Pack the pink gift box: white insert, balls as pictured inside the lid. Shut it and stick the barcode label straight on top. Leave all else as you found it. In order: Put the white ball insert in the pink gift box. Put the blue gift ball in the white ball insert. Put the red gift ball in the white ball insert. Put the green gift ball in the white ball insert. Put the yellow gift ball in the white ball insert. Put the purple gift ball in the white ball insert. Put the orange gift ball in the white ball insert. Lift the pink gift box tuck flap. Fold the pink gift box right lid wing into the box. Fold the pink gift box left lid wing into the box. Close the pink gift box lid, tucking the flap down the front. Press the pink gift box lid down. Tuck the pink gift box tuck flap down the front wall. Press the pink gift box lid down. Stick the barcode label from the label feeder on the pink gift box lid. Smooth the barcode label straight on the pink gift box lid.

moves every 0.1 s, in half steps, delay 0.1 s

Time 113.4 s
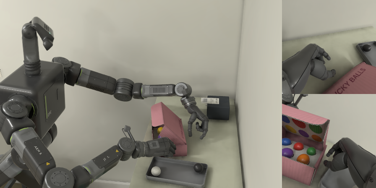C528 R517726542548577542585447500004t515533625i516560626m506543574r490540566l478539560e424701462 L549728570473576441404486526021t515478625i516429626m507456574r490460566l479461560e468700631

R502502501
R502500484493504502500
R501500490487506503500e513470491
R499498496479510503500e521466499
R498500499479510503500
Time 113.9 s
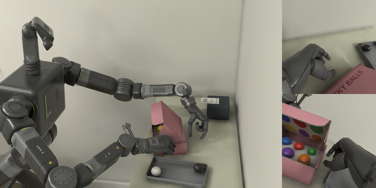C528 R517726542548580536585448500004t515533625i516560626m506543574r490540566l478539560e426698462 L549728570473576441404486526021t515478625i516429626m507456574r490460566l479461560e468701632

R500498500485508502500
hold
R502504501498500499500
hold
hold
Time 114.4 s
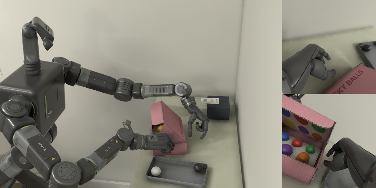C528 R517725542549583527586449501004t515533625i516560626m506543574r490540566l478539560e428697463 L549728570473576441404486526021t515478625i516429626m507456574r490460566l479461560e468701631

R484478490t500495500i499505500 L502504507
R465450482t500490500i499511500 L501504513500498500500
R460420481502504501500t500490500e489446462 L499504518500496500500
R467406493502506501500e502440476 L498504516500496500500
R478396504502508499500e515436490
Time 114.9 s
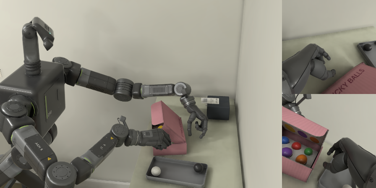C528 R510714539550583527586448500018t515524625i515570626m506543574r490540566l478539560e426690458 L548728572474576441404486524021t515478625i516429626m507456574r490460566l479461560e466703635

R486392515502510499500 L505504505
R490400537502510499500
R496414561502510499500
R505442588502512499500e575462582
R516470604502512499500e578472602
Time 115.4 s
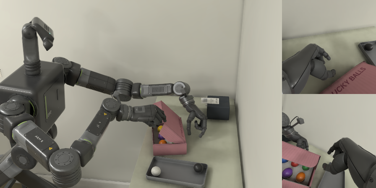C528 R507691546553581525585447493020t515522625i515571626m506543574r490540566l478539560e434681463 L548728573474576441404486524021t515478625i516429626m507456574r490460566l479461560e466703635

R520496603502510499500e566484603
R518510586502508499500e548494590
R513526551502506499500e526504557
R507540519e508512523
R504534499
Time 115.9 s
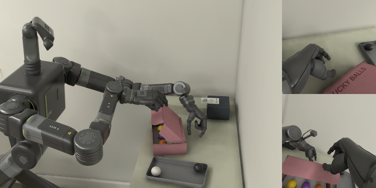C528 R511689568556580521583447484020t515522625i515571626m506543574r490540566l478539560e447681484 L549728574474576441404486524021t515478625i516429626m507456574r490460566l479461560e466703635

hold
hold
hold
R499512498501500498500 L497504497
R497518497500500494500 L489504495498500499500
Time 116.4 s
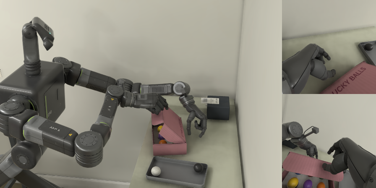C528 R510692568556580522583446484020t515522625i515571626m506543574r490540566l478539560e447682484 L548728574474576441404486524021t515478625i516429626m507456574r490460566l479461560e466703635

R494524498500500492500 L485504496
R494526498500502492500 L486504496
R490532499501502490500 L492504498
R488538499501500488500
R486544498500500485500e491522495 Lt500501500
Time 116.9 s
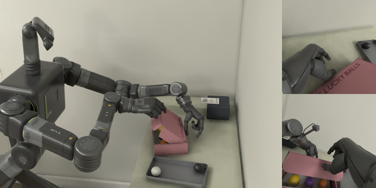C528 R508698568563575521578440484020t515522625i515571626m506543574r490540566l478539560e445688483 L545728573474576440404487524019t515477625i516429626m507456574r490460566l479461560e464706638

R488546499500500484500e491522495
R494548498500500485500e492522498
R501550498500500492500e492522500 Lt500502500
R505546497t500501499e494516500 Lt500503500
R505546497501500504500e496510501
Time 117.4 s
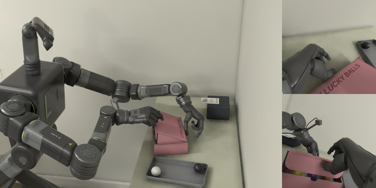C528 R506708568569569521572433484021t514521624i515571626m506543574r490540566l478539560e442695483 L545728573474576440404486524018t515475624i516429626m507456574r490460566l479461560e464706638

R502542499500500515500 Lt500504500
R501536498500500525500t501502500 Lt500505500
R502526499500502531500
R503518497499502533500 Lt500505500
R502510499500500525500
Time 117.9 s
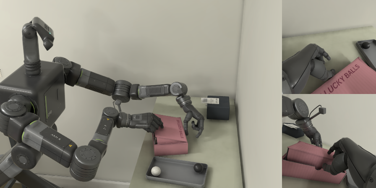C528 R505716568554581521584448484020t515522624i515571626m506543574r490540566l478539560e442696484 L545728573474576440404486524020t515478624i516429626m507456574r490460566l479461560e464706638

Rt501499501i500503500
R498504499501500513500t501493500i500509499e510478501 Lt501503501
R496506501499500518500t501492500i500510499
R493510502499500518500t500491500
R492516500501500513500t499497500i500502500 Lt500499500
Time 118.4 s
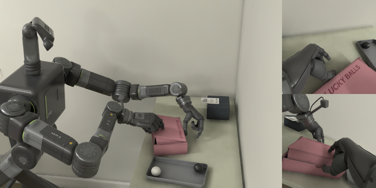C528 R503717568542588521590460484033t516514624i515581625m506543574r490540566l478539560e444693484 L545729573474576440404486524023t515481625i516429626m507456574r490460566l479461560e464706638

R492520500i500498501 Lt500498500
R492522498501500504500 Lt500497500
R496516499t500501500i500496500
Ri500496500
hold
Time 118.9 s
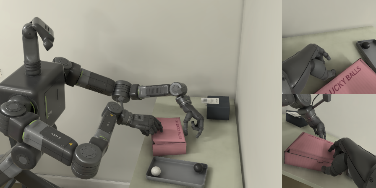C528 R501720568539589521592463484033t515514624i515581625m506543574r490540566l478539560e443694484 L545728573474576440404486524020t515478625i516429626m507456574r490460566l479461560e464706638

R502504499500500500500i500496500
Ri500496500
Ri500496500
Ri500496500
L503502497
Ri500496499
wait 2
R499512498
R497520497500498500500
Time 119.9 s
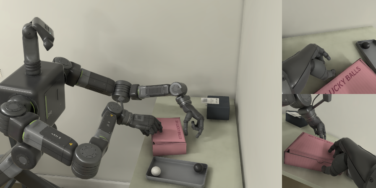C528 R501720568540589521592463484032t515514624i515579625m506543574r490540566l478539560e443694484 L545728573474576440404487524020t515478625i516429626m507456574r490460566l479461560e464706638

R495524497500496500500
R497522495
R499516496
R503506497499498502500t500503500i500496500 L504500499t500497500i500503500
R507486496498494506500t500505500 L508474508t500495499i500504499
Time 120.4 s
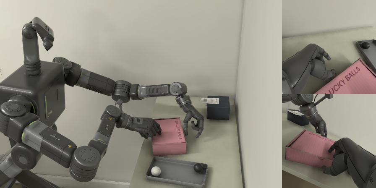C528 R500723568540589522592463486032t515515624i515579625m506543574r490540566l478539560e442696483 L545728573474576440404487524020t515477625i516429626m507456574r490460566l479461560e464706638

R513468491495490509500e510452486 L514446518t500497500i500502500
R522464487493482512500t500504500i500496500 L518430526t500495499i500504499
R531474484491474516500t500504500i500496500 L517436529503500497500t500492498i500508498m500500497r500499498l500500498
R538486481490470520500 L514458539507494488500t499501500i499500500m499500500r500500501l500501500
R541486480489470520500t500504500i500496500 L512478549514490477500r500500501e486500558
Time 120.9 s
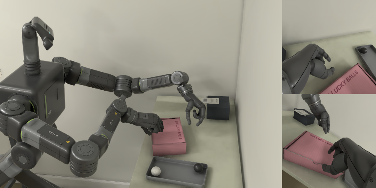C528 R505717565525594521596473504022t515521624i515572625m506543574r490540566l478539560e443686478 L548714580478578441403489523008t515469623i515437624m507456572r490460565l479461559e467699641

R538486483489470520500t500504500i500496500 L506496553518486472500l500500501
R538486483489470520500t500504500 L506500553518486470500m500500501
R538488483490470520500t500504500i500496500 L507502552518486470500
R538488483489470520500t500504500i500496500 L507502552518486470500
R538490483489470520500t500504500 L507504552518486470500
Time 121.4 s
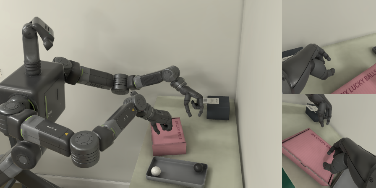C528 R513713561504599515595491530014t515526624i515567625m506543574r490540566l478539560e446676479 L550713594506588453401512511015t515475624i515432625m506456574r490460566l479461560e460704655

R538488483489468520500t500504500i500496500 L506504553518488470500
R538490483489468520500t499504500i500496500 L506504553518488470500
R537488485489470520500t499504500i500496500 L507502552518486470500
R535490485489470520500t499504500i500496500 L507504550518486470500
R538488483489470518500t500504500i500496500 L507504552518486470500
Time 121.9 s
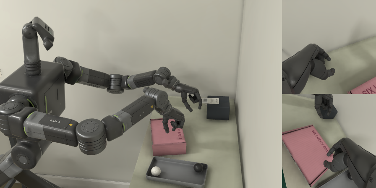C528 R521710557484599504584511554005t515532624i515562625m506543574r490540566l478539560e451671491 L552713608534589470407537503015t515475624i515432625m506456574r490460566l479461560e453708664

R536490483489470518500t500505500i500496500 L507504550516488471500
R535492485491472518500t500505500i500496500e516456595 L508504548516488473500
R524496488493482512500t500505500i500496500e511460573 L508506546516488473500
R515498492497492505500t500505500i500495500 L508506548518486470500
Rt500505500i500495500 L507508550518486470500
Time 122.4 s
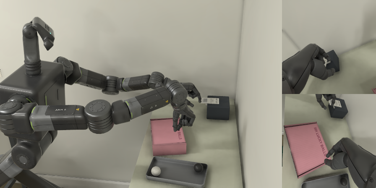C528 R527707554472596494570524567000t515539625i516556626m506543574r490540566l478539560e455665510 L555713622558581487419558501015t515475624i515432625m506456574r490460566l479461560e445713669

Ri501495500 L508510548518486470500
Rt501505498i501495498m500500499r500500499l501500499 L511516553518486470500e466528503
Rt501511496i502489496m500500497r500500497l501500498 L511520553518486470500e466532495
Rt501508497i501493497l501500497 L510516540514488477500e474524495
Rt500506499i500495499m500500497r500500497 Le488512499
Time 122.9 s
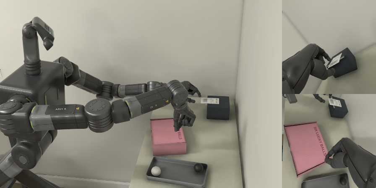C528 R527707554473596494570524567000t515542624i517552625m506543572r490540564l479539558e455664510 L557715634575566504434575503015t515475624i515432625m506456574r490460566l479461560e438720669

Ri501495499m500500497r500500497l500500497 L504504501503498497500
Rt501505498i501495498m500500497r500501498l500501498
Rt501504498i501496498
L502502499
Ri501495498
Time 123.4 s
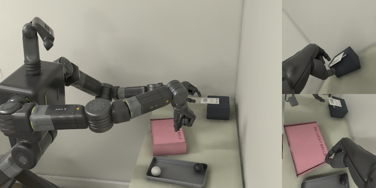C528 R527707554473596494570524567000t515542624i517553626m506543569r490540561l479540555e455665510 L557715635577564507436577503015t515475624i515432625m506456574r490460566l479461560e437722667

R504504499i501495499
R506504500r500501499
hold
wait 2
L516508496t500496500i500503500
L528514495t501495499i501504499m500500499r500500499
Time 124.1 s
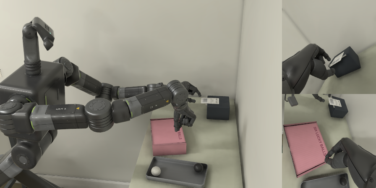C528 R527707554473596494570524567000t515542624i517553626m506543568r490541561l479540555e455665511 L557715635577564507436577503015t515475624i515432625m506456574r490460566l479461560e437722667

Ri500496498 L538516491t500498500i500501500m500500499r500500499
L538512491t500497500i500502500
Rt500504498 L525506492t501493498i501507498m500500498r500500498l500500498
Ri501497499 Lt501500500i499500500m500500501r500500501l501500500
Lt500495499i500504499m500501500r500499500l501500499
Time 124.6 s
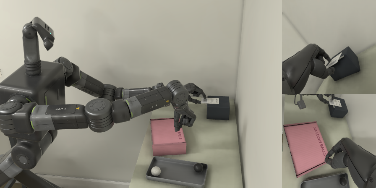C528 R527707554473596494570524567000t515542624i516553625m506543568r490541561l479540555e455665511 L564717634577564507436577503005t515467623i516438624m506456573r490460565l478461559e442722662

Lt499503501i499497501m500500502r500500501l500500501
Lt499498501i500502501
Lt500499501
Lt500496500i500503500
Lt500495500i501505500
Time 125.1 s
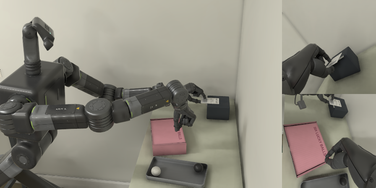C528 R527707554473596494570524567000t515542623i517553626m506543568r490541561l479540555e455665511 L564717634577564507436577503004t515467624i515438626m506457574r490460566l478461560e442722662

Li501505500
Lt500496500i501505500
Rt500503499 Lt500496500i500505500
Lt500496500i500505500
Lt500495500i499500500
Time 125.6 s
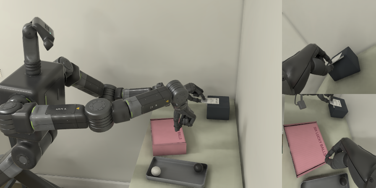C528 R527707554473596494570524567000t515542624i517553626m506543568r490541561l479540555e455665511 L564717634577564506436577503000t515461625i516444626m506457574r490460566l478461560e442722662

L504504499t501496498i501505498m500500499
Lt501491496i502511495m500500497r500499498l501500498
Lt501487494i503518493r500500497
Lt501487495m500500497l501500497
L502502499t501487495i503516494m500500497r500500497
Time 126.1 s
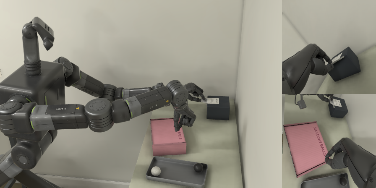C528 R527707554473596494570524567000t515542624i517553626m506543568r490541561l479540555e455665511 L564717634577564506436577503000t515459624i516446625m506456572r490460564l479461558e442722662

L504484499m500500497r500500497l501500498
L508462494i503515494m500500497r500500497l501500498
L516448477499496498500m500500497r500500497l500500498
L520448456497492495500m500500497l500500498
L520462427495490495500m500500497r500499497l500500498e537500440
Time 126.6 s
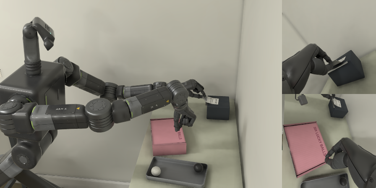C528 R527707554473596494570524567000t515542624i517553626m506543568r490541561l479540555e455665511 L566709632577563507437577502000t515457623i518447625m506456567r490460560l479461554e446719659

L511472406495488495500e531508421
L489480395496486493500m500499497l500499498e518518418
L465480399496486493500e503524426
L441484410496486493500t502489496r499499499e489530441
L428486421496488493500
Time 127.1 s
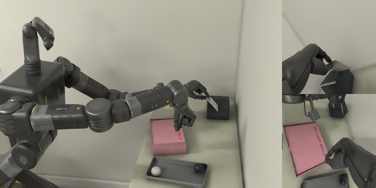C528 R527707554473596494570524567000t515542624i517553626m506543568r490541561l479540555e455664511 L563702609580559513441581492000t515457623i518447625m506455563r491459557l479460552e449724640

L415490430495490495500r499499499l500499499
L412494435495490495500
L408496440497490495500e474524472
L406500440497490495500r500499499e485514486
L406504442497488495500e496504493
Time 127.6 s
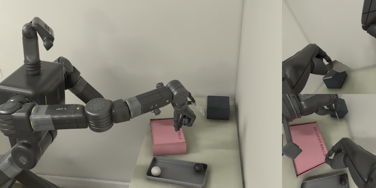C528 R527707554473596494570524567000t515542624i517553626m506543568r490541561l479540555e455664511 L542698593581555518447583484000t516457623i518447625m506455563r490458556l478459551e442732632

L409512438495488495500e500500485
L419514441495490495500e502498478
L425518440497490497500e495506465
L430524444497490497500
L433526447497492497500
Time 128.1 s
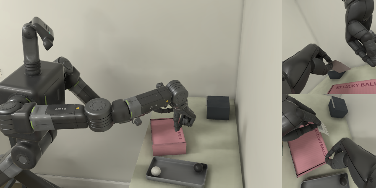C528 R527707554473596494570524567000t515542624i517553626m506543568r490541561l479540555e455665511 L520700579582552524453585476000t516457623i518447625m506455563r490457556l478459551e440734625

L457520466499494498500
R504502499
hold
hold
hold
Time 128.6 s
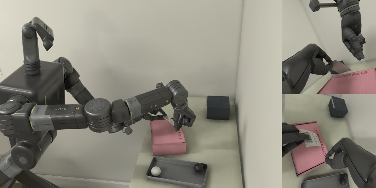C528 R527707554473596494570524567000t515542624i517553626m506543568r490541561l479540555e455664511 L512703574582551526455585473000t516457623i518447625m506455563r490457556l478459551e437736621

R501510527 L499520498505502495500t503489496r500499500
R498518555 L494538498508504492500
R494526577500498500500 L490546499508504494500
R494526575 L487540501
R495528565 L484536498
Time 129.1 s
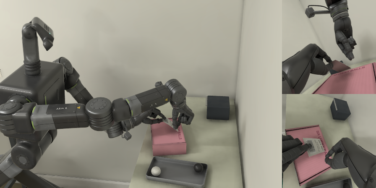C528 R525710564473596494570524568000t515542624i517553626m506543568r490541561l479540555e455666518 L511708574584547526458588478000t516457623i518447625m506455563r490457556l478459551e434738625

R497530551 L484536498
R497538532i500497499 L486536496e492504508
R500544515 L488536497
R504538501i501497499 L494524498
R504528499t500502499
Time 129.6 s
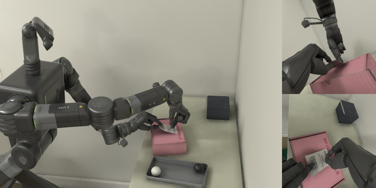C528 R524718574473596493570524568000t515542624i517553626m506543568r490541561l479540555e454671523 L507716574584547526458588478000t516457623i518447625m506455563r490457556l478459551e430739627

R504522499
R502526499i500499500 Lt503492497i501511495
L503500497t501497499i500504499
R503524497 L503496497t500501500i500499500
Rt501505498i500502501 L503496497t500501500i500499500
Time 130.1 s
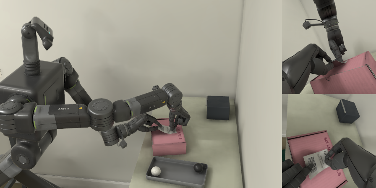C528 R524720574474596494570523568000t514539624i518549624m506543568r490541561l479540555e454671523 L507716574584547526458588478000t516458623i518447626m506455563r490457556l478459551e431739627

Ri500503501 Lt500502500i500498500
L499500498t500502500i500497500
Rt500505498 L492500498t500506500i499493500m500500502r500501501l500501501
R501524496i500504501 L490502497t499508500i498493500m500501506r500501502l501502503
Rt500505498 L488502497t499508500r500502506l501502505
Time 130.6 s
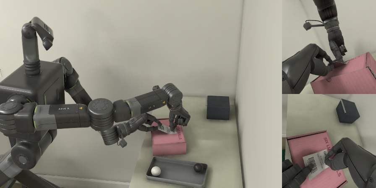C528 R524720574474596494570523568000t514537624i518547623m506543568r490541561l479540555e454672523 L506716574584547526458588478001t517465624i518442625m506455564r490457556l478459551e430740627

Ri500506502 L488502497t498506500i498497500m500500506r500501504
Rt501509497i500503501 L488502497m500499504r500501507
Rt502516495i501497499m500501499l500500499 L487502494t498501499m500499503r500501505l500500502
Rt502521494i501493498m500501498r499501498l500501498 L485500494t497499499m500500502
Rm500500497r499500497 L477500494t497498499m500500502l500500502
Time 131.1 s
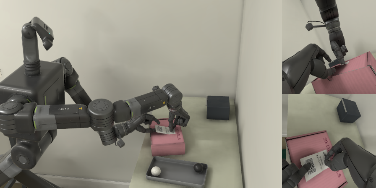C528 R523720574473596494570524568000t515536624i519545622m506544568r490541560l479540555e454672523 L503716574584546527458588478012t517474625i516437625m506456572r490460565l479461557e429740627

Ri500493497m500500497r500501497l500501498 L472502497t497497499r500500501
Rt501522493m500500497l500501498 L478502498t496496499m500500502l500500502
Ri499493497r500501498 Lt496496499
Ri500492496m500501498 L501504496t500497500m500501501
Rt503521493i500491496l500500499
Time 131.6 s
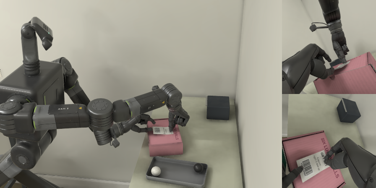C528 R523720574473596494570524568000t513538625i519546623m506544564r490543557l478542552e454672523 L499715574585546526458588478008t513470624i516437625m506456574r490460566l478461559e427741627

Lt502499501
Rt503521493i499491496
L500504500499502502500t501499500i500502500
L488508505495510511500t500495500i500505500
L472512513490518522500t500495500
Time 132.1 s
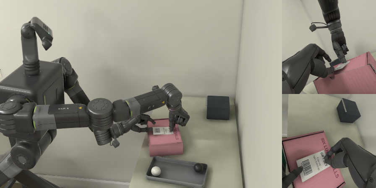C528 R523720574473596494570524568000t514540625i522545624m506545563r490543556l478542551e454671524 L498715573584548525457588478006t515468624i516438625m507457574r490460566l478461559e426741628

L464512517486524527500t500495500i500505500e476508543
L464516519486524527500t500495500i501505500
L475528514490520520500t500495500i501505500
R507522498 L488542507494512513500t500495500i501505500
R495520497 L501548502498504508500t500498499i500502499
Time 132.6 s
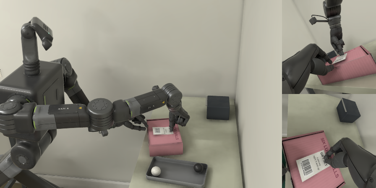C528 R523720574473596493570524568000t514540625i522545624m506545563r490543556l478542551e454671523 L490720577576565505437575480000t515460625i517446626m506457574r490460566l478461559e419743639

R483518495500498500500e504498433 L510544501t501492497i501508497m500500499r500500499l501500499
R471516494e502496422 L511536499t501487495i502515494m500500497r500500497l501500497
R469514498t506513495 Lt501485494i503521492
R469514500501498502500i498494497 Lt501488496i504522492m500500497r500500497
R469514498 Lt500498500i499515495m500500497r500500497l501499498
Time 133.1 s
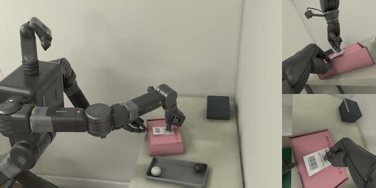C528 R517720573474596493569524568000t511552621i521543622m506545563r490543556l478542551e455672511 L489724577576565504437575479000t516450621i524445627m506457572r490460563l479461557e418743641

R466514497 Lt501504502i493502499m500500497r500500497l501499498
R459514497 Lm500500497r500500497l500500498
R457514497 Lt506502501i500499501m500500497r500499498l500499499
R460516495t507498502i499500500m500500498r500501498l500501499 Lt506502500m500500499
R462516496t506494504i499504501m500499500r500501500l501500500 Li501499500
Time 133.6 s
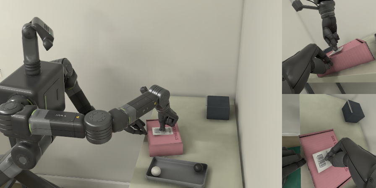C528 R509720573474596493569523569000t509553620i519543623m506546562r490543556l478542551e453673501 L491727577574567504435573479000t508454622i518452625m507456567r490459560l479460554e418743641

R466516495t505494503i499504501m500499503r500500502l501499502 Lr499499501l500500501
R476514496i500504501m500498504r500499503l501498503 Li501500500m500500501
R491510495m500498504r500498503l501499503 L502502501t505501501i501499501r500500501
R497490497t505495502m500499504r500499502e500474492 L495490509t504507502i500495502m500500502r500500501l500501501
R501468496i501504502m500500502 L491474518t504517502i499485503m500500504r500501503l501502503
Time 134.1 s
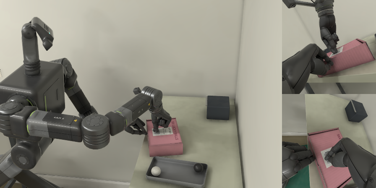C528 R503720573474596493569523569000t508551621i519544623m506544564r490542559l479540553e453673497 L491726577574567504435573479000t509454621i520452625m506457568r490459561l478459555e418743641

R509446490t504491502i500509503m500500502r500500502l500500502 L492456531t503523502i498478502m500500506r500502504l500501504e512492518
R518440478t504481503i500518504m500501504r500500503 L499444541t502518501i498479501l500501504
R531450446t503474503i499524503m500499507r500500504l501498503 L506438547t501509500i498487498r500500502l500500502
R538464419t503477502i499522502m500499507l501498503 L512440547500500500500i498495498
R543472402t501488500i499511500l500499503 L519446544t501500500i499500499r500499501
